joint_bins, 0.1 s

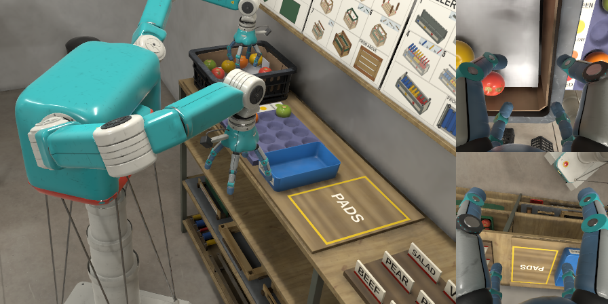R joints 111 57 -84 96 -64 92 151, 449 -178 285, 0 0 -100, 0 100 0, 126, tips 0 -73 123, 72 0 123, 0 72 123, -72 0 123. L joints 55 121 -65 103 -67 81 -12, 283 608 189, -4 0 -100, 99 -14 -4, 79, tips 0 47 123, 46 0 123, 0 -46 123, -46 0 123. Torso joints 454. Base. Camera 640 -1132 1011, -18 80 -57, 97 25 4

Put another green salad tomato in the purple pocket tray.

128 128 128 128 128 128 128 255 128 128 128 128 128 128 128 128 128 128 128 128 125 136 121 126 130 126 116 161 128 128 128 128 128 128 128 128 128 128 128 128 128 128 128 128
